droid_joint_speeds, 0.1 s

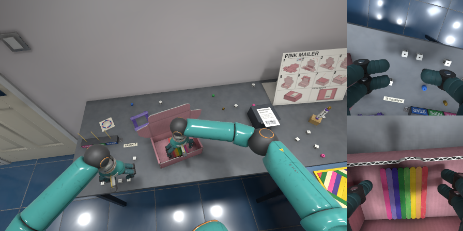R joints 80 29 -68 73 75 -87 -30, 522 -53 44, 1 0 -100, 2 100 0, 94, tips 0 -55 145, 12 57 146, -12 55 146. L joints 79 65 -65 103 89 -89 -39, 463 229 140, 0 0 -100, 8 100 0, 38, tips 0 28 130, 12 -27 130, -12 -27 131. Torso joints 478. Base. Camera 204 59 848, 54 -16 -83, -35 -93 -5

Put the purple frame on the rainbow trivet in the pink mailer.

[0.39, 0.25, 0.01, 0.27, 0.39, -0.24, 0.14, 0.26, 0.000, 0.000, 0.000, 0.000, 0.000, 0.000, 0.000, 0.000, 0.000, 0.02, 0.01, 0.01, 0.01, 0.01, -0.01, 0.01, 0.70, 0.000, 0.000, 0.000, 0.000, 0.000, 0.000, 0.000, 0.000, 0.000, -0.005, 0.000, 0.000, 0.00]
